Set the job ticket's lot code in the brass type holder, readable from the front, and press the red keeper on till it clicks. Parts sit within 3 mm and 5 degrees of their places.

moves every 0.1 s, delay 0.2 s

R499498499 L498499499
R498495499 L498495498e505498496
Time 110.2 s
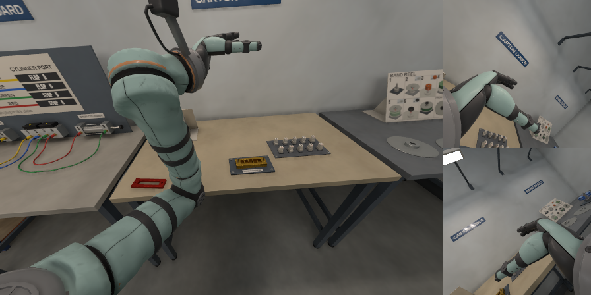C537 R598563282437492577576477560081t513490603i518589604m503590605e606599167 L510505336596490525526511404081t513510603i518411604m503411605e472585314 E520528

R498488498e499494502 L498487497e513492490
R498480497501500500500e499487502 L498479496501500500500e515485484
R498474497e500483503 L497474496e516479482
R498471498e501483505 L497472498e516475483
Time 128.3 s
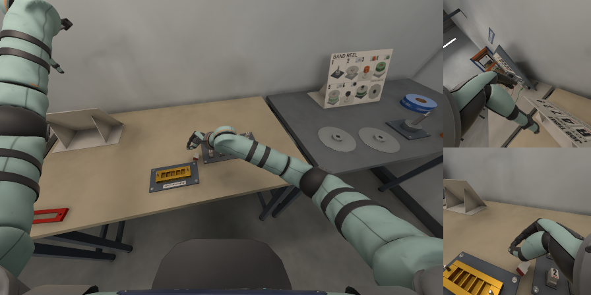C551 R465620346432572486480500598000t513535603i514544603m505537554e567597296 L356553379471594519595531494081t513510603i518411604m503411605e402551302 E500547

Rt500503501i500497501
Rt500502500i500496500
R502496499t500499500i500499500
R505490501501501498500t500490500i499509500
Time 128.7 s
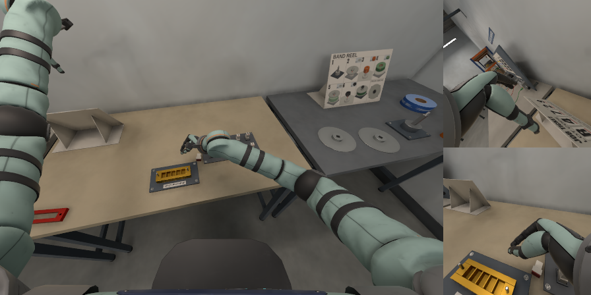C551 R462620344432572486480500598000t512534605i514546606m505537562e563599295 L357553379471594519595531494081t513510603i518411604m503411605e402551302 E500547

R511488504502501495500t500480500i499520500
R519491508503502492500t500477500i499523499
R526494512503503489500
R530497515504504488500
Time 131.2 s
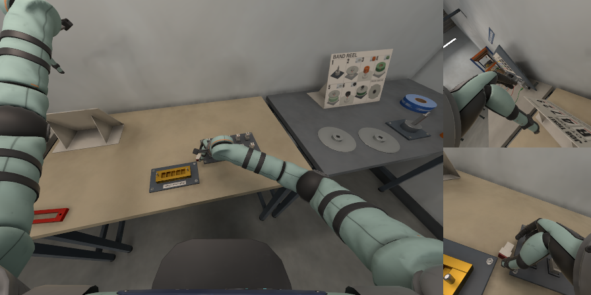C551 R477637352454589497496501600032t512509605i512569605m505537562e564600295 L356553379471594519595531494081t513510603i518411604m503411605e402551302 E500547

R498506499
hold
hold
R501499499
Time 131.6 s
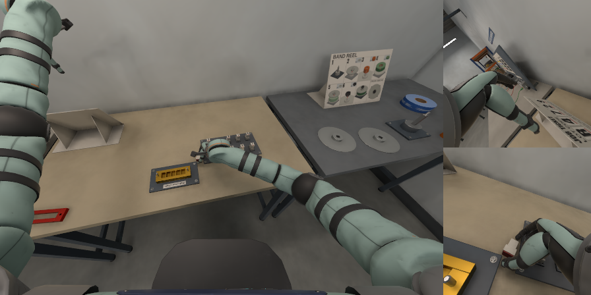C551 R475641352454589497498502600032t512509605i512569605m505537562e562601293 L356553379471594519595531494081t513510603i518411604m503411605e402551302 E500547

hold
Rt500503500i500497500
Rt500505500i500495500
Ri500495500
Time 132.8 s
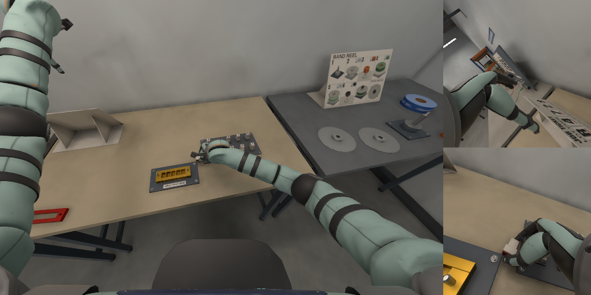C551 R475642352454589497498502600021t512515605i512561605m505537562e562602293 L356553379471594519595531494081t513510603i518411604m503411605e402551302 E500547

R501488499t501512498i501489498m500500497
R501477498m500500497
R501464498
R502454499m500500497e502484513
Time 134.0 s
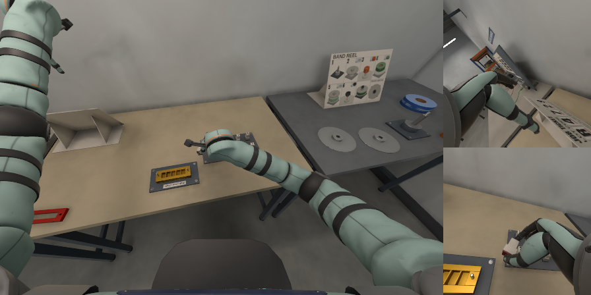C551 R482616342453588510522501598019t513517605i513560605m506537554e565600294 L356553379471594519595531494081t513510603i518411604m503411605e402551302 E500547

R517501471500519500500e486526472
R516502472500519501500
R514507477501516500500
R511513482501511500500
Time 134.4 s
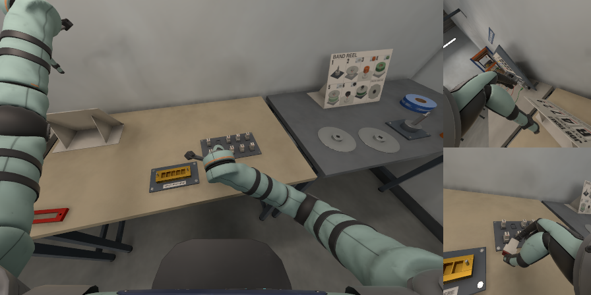C551 R490616330456587523548501588020t513517605i513560605m506538552e562612283 L356553379471594519595531494081t513510603i518411604m503411605e402551302 E500547

R507522490500506500500
R503529496e514501500
R501528499e514497504
R502523499e511498503
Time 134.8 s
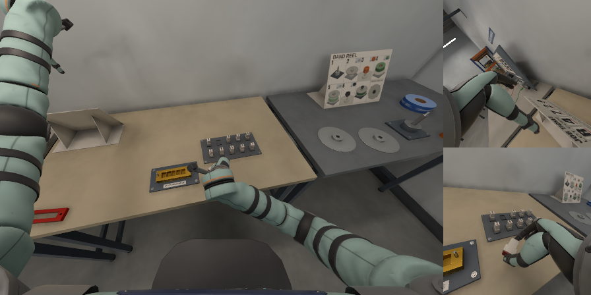C551 R494624325460586530560500580020t513517605i513560605m506538552e561619273 L356553379471594519595531494081t513510603i518411604m503411605e402551302 E500547

R501518498e508498502
R501515498500500500500e505499502
R501513499e504499499
R501512500e502501497
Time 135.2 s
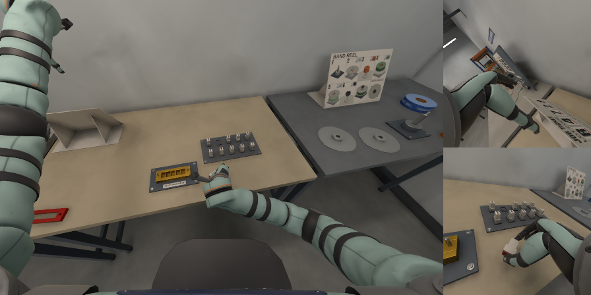C551 R494634324460587530560500580020t513517605i513560605m506538552e566618273 L356553379471594519595531494081t513510603i518411604m503411605e402551302 E500547

R501509499e500502496
R501506499e499503495
Re499502497
hold
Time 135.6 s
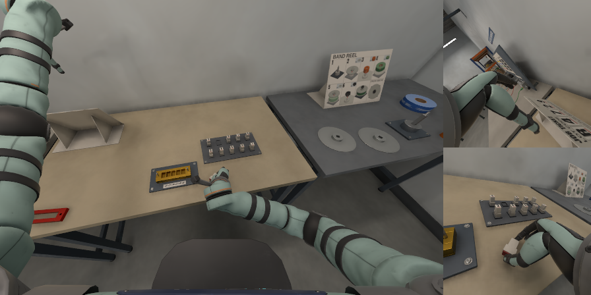C551 R494640324460587530560500580020t513517605i513560605m506538552e567619272 L356553379471594519595531494081t513510603i518411604m503411605e402551302 E500547

R501499498
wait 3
R501499499
R501500499
R501501499
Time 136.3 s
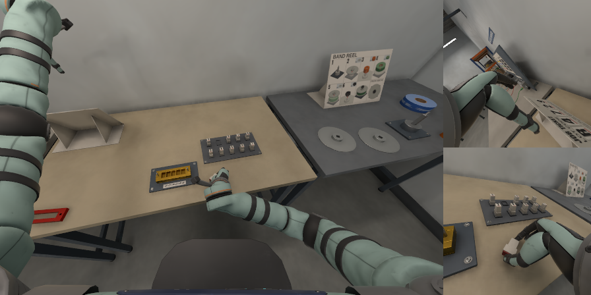C551 R494640324460587530560500580020t513517605i513560605m506538552e567620271 L356553379471594519595531494081t513510603i518411604m503411605e402551302 E500547

R501502499
R501502499
R501501499
R501501499
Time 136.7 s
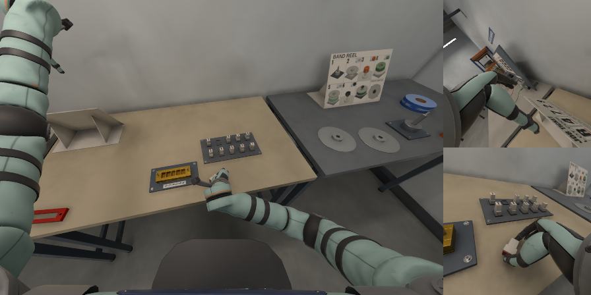C551 R494641324460587530560500580020t513517605i513560605m506538552e567620271 L356553379471594519595531494081t513510603i518411604m503411605e402551302 E500547

R501501500
R501501500
hold
hold
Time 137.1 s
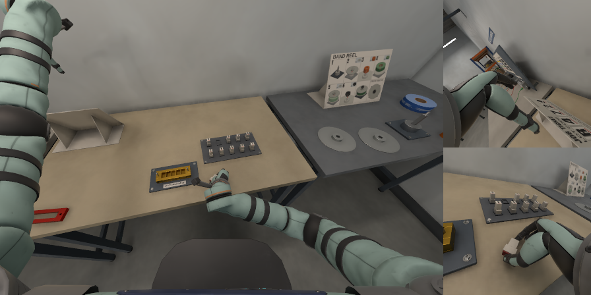C551 R494642324460587530560500580020t513517605i513560605m506538552e567620271 L356553379471594519595531494081t513510603i518411604m503411605e402551302 E500547

hold
Rt500505499i501494499
R500501499t499500500i500500501
Rt500499500i500501500
Rt500498500i500502500
Rt500498500i500502500
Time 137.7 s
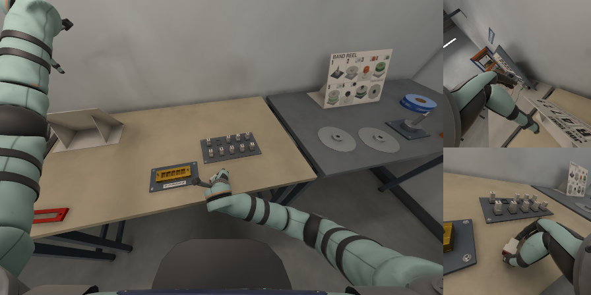C551 R494642324460587530560500580021t513516604i513561606m506538552e567620271 L356553379471594519595531494081t513510603i518411604m503411605e402551302 E500547

R501498500t500497500i500503500
R501490500t499492500i499510500m500499504
R501480499t499494500m500498506e497499503
R502471499500497502500t499497500i500505500m500499507e500496506
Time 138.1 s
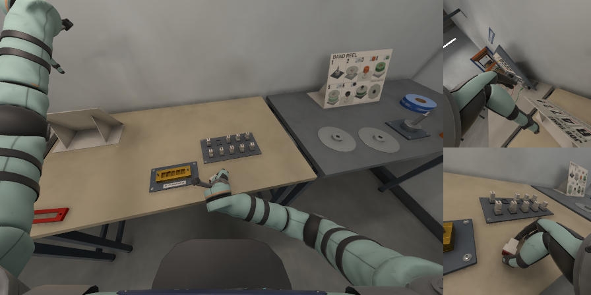C551 R494642324460587530560500580024t514514605i513562606m506538552e567620271 L356553379471594519595531494081t513510603i518411604m503411605e402551302 E500547

R503468501500493503500m500500505e507494509
R503477502500488504500m500500504
R503488503499484506500
R504495504499483507500
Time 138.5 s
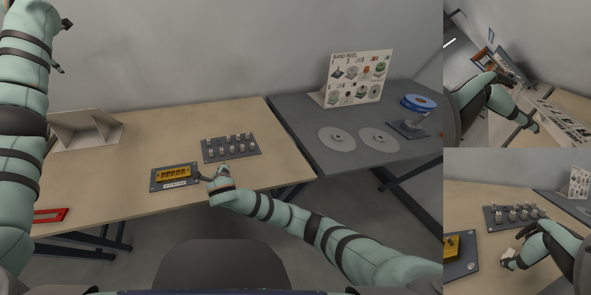C551 R494631325457586528556502583032t513508605i513570606m506536559e568619273 L356553379471594519595531494081t513510603i518411604m503411605e402551302 E500547

R505497504499483507500
R505498503499482507500e535477513
R504499503499482507500e532476511
R504500503499482507500
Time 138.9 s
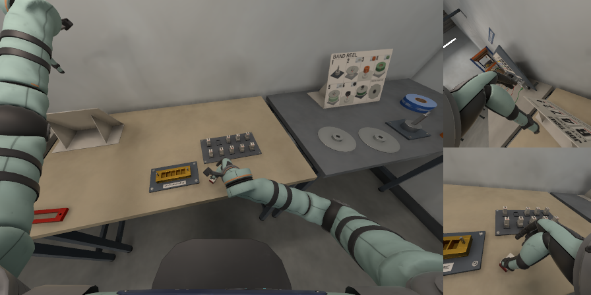C551 R495628326444581514533507594032t513509605i513570606m506536562e581611279 L356553379471594519595531494081t513510603i518411604m503411605e402551302 E500547

R504499504499482507500
R504500504499482507500
R504499504499482507500
R504500504499483507500
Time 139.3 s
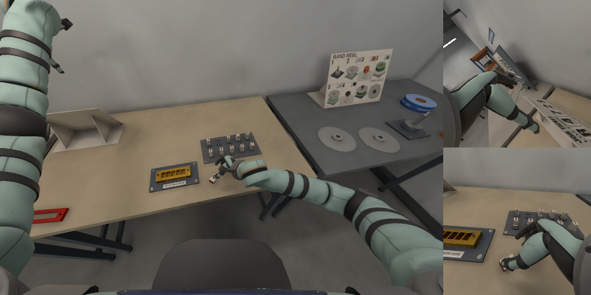C551 R495629327435576496506510599032t513509605i513570606m506536562e593602282 L356553379471594519595531494081t513510603i518411604m503411605e402551302 E500547

R503500504499483507500
R503499504498482507500
R503499503498482507500
R503499504499483507500
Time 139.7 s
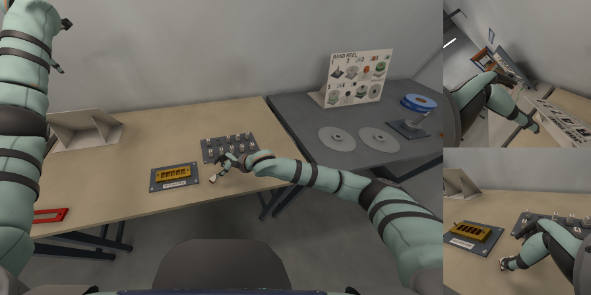C551 R496629328431569477479511597032t513509605i513570606m506536562e600592286 L356553379471594519595531494081t513510603i518411604m503411605e402551302 E500547

R504500506499485506500e494482513
R503499507499485505500e492514498
R502499504500483507500e488530493
R502500502499483508500e483528495
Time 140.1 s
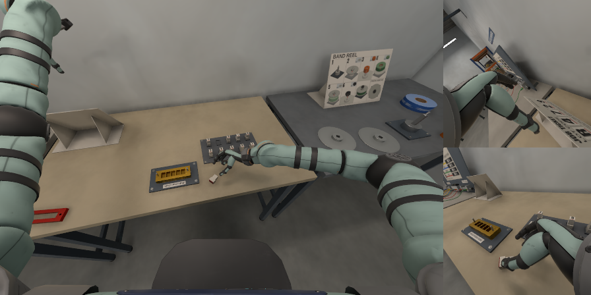C551 R497629330433561458454509588032t513509605i513570606m506536562e600580294 L356553379471594519595531494081t513510603i518411604m503411605e402551302 E500547

R501500503499483507500
R501502503499484506500
R501504502499485506500
R501506502500489504500
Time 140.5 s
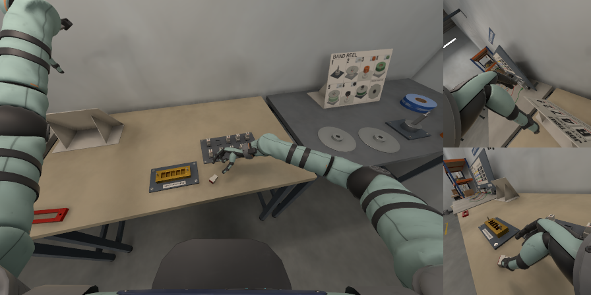C551 R498629332440554441432504573032t513509605i513570606m506536562e593591292 L356552379471594519595531494081t513510603i518411604m503411605e402551302 E500547

R501510500500494502500
R501509499e488510498
R501506499e492510496
R501503498
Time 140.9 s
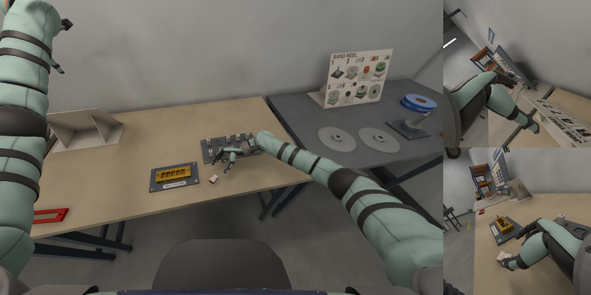C551 R499633332447550431421500561032t513509605i513570606m506536562e585595293 L356553379471594519595531494081t513510603i518411604m503411605e402551302 E500547

hold
hold
R498504496499500501500t500501500i500499500
R496510493498500502500t500505500i500494500
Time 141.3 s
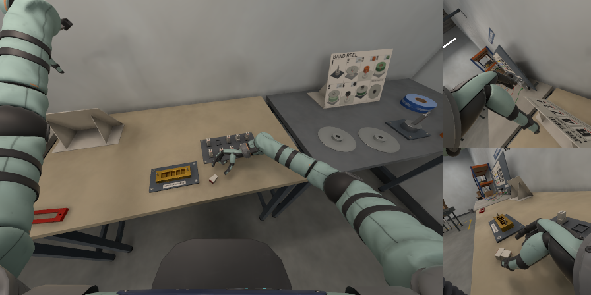C551 R499635332447550431420500561032t513509605i513570606m506536562e583597292 L356553379471594519595531494081t513510603i518411604m503411605e402551302 E500547

R495511492497500502500i500491500
R496510492497500502500t500505500i500495500
R496508492t500504500i500496500
R497506493t500504500
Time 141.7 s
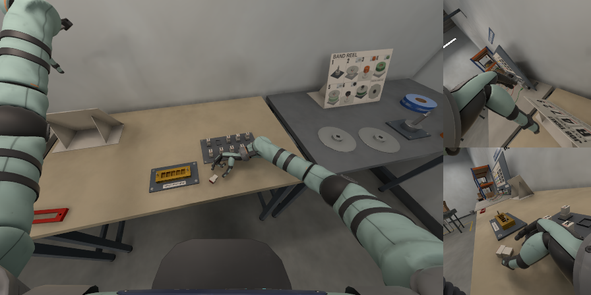C551 R497638330446547430420500561026t513512605i513565606m506536562e581600291 L356553379471594519595531494081t513510603i518411604m503411605e402551302 E500547

R498505494t500501500
R498504495t500504499i500494499
Rt500502500i500499500
hold
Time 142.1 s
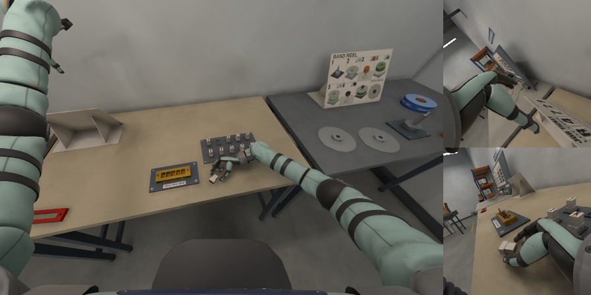C551 R495642328446545429420500561020t513516605i513561606m506536562e579603289 L356553379471594519595531494081t513510603i518411604m503411605e402551302 E500547

Ri500502500
hold
Rt500503500i500496500
Rt500505500i500495500
Rt500505500i500495500
Rt500505500i500494500
